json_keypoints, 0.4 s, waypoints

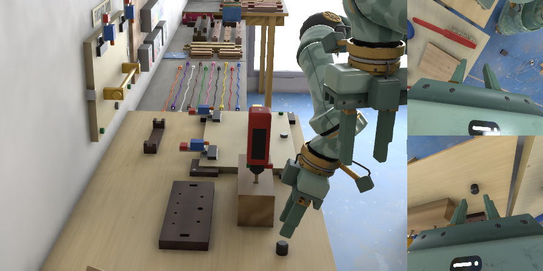R 484 154 62, 33 -9 -94, 23 97 -1, 37. L 439 341 278, 0 0 -100, -100 -9 0, 38. Base. Camera 732 1015 593, -11 -92 -38, -99 11 0
{"right": {"points": [444.4, 165.2, 174.5, 476.8, 126.5, 61.9, 490.2, 182.4, 61.2]}, "left": {"points": [440.0, 341.1, 398.4, 410.4, 338.4, 278.5, 468.4, 343.5, 278.2]}, "base": [0.0, 0.0, 0.000]}

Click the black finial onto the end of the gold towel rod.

{"right": {"points": [448.1, 164.6, 131.5, 481.8, 127.2, 18.8, 495.2, 183.0, 19.0]}, "left": {"points": [440.0, 340.9, 398.4, 410.4, 338.2, 278.5, 468.5, 343.4, 278.2]}, "base": [0.0, 0.1, 0.001]}
